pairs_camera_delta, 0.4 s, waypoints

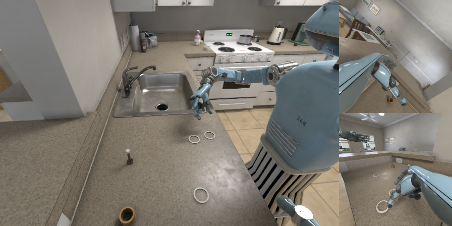R 170 5 748, 36 93 4, -77 32 -55, 37, tips 17 47 128, 16 131 127, 7 69 82, -9 63 71, -20 61 63. L 107 152 179, -57 -36 74, 81 -39 43, 108, tips 16 -23 126, 25 -155 127, 7 -155 127, -11 -156 122, -28 -156 103. Camera 557, 0 -80 -60

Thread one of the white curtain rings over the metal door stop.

R: position x=+2 y=+49 z=+15 rotation rx=+2.8 ry=-4.6 rz=-1.3 grip=-1 thumb thumb_x=+0 thumb_y=+1 thumb_z=+0 index index_x=+0 index_y=-1 index_z=+0 middle middle_x=+0 middle_y=+0 middle_z=+0 ring ring_x=+0 ring_y=+0 ring_z=+0 little little_x=+1 little_y=+0 little_z=+0 | L: position x=+0 y=+0 z=+0 rotation rx=+0.0 ry=+0.0 rz=+0.1
